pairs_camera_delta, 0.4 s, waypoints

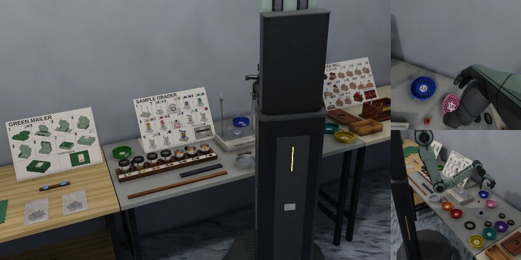R 366 -175 2180, 6 91 41, 0 -41 91, 81, tips 19 6 148, 31 106 150, 8 106 150, -13 48 80. Base. Camera 957, -6 -90 -42

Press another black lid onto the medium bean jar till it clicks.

position x=+137 y=+15 z=+55 rotation rx=+0.6 ry=-1.5 rz=-1.0 grip=-1 thumb thumb_x=+0 thumb_y=+0 thumb_z=+0 index index_x=+0 index_y=+0 index_z=+0 middle middle_x=+0 middle_y=+0 middle_z=+0 ring ring_x=+0 ring_y=+0 ring_z=-1 | base forward=+0 left=+0 turn_left=+0.0
